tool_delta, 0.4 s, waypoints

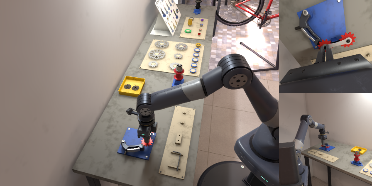R -4 853 625, 1 100 1, 29 -1 96, 7. Base. Camera 929, -3 67 74, 100 4 0

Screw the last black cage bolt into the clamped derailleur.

R500500500500500609493 B500500500
